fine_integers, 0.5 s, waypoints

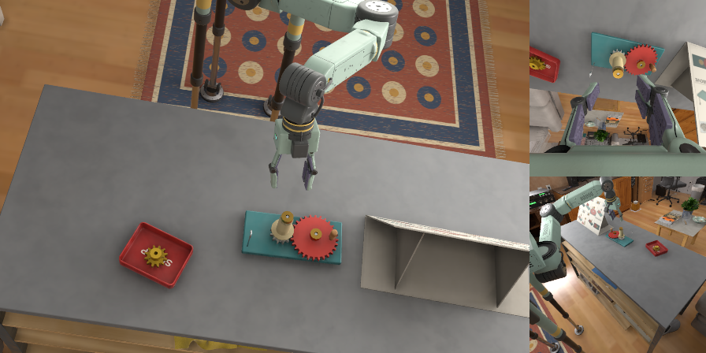R 746 227 223, 30 13 -95, -36 93 2, 60. Base. Camera 1463 173 1461, -50 0 -87, -23 96 13
74558,22681,22292,-5080,27720,1109,5970,0,0,0

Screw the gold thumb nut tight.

done
